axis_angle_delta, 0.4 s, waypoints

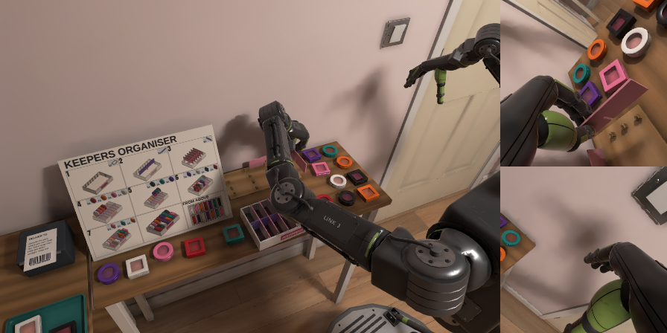R 450 -334 1077, 0 0 -100, 100 0 0, 96, tips 15 -12 123, 21 106 124, 4 106 125, -13 107 122, -28 104 102. L 625 28 881, 25 -3 -97, 18 98 2, 0, tips 15 -41 124, 24 -55 125, 7 -54 125, -10 -41 58, -21 -40 52. Base. Camera -24 613 1621, 61 -39 -69, -54 -84 -1

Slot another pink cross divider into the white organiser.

right position: 0.0 0.1 0.0; rotation: -0.92 -0.38 -0.08 0.1
left position: -7.2 5.9 0.7; rotation: -0.36 0.46 0.81 1.3; thumb: 0.1 -1.2 -0.4; index: -0.1 0.5 -0.2; middle: -0.1 0.5 -0.3; ring: 0.0 -0.1 -0.1; little: 0.0 -0.2 -0.1
base: 0.0 0.0 0.0
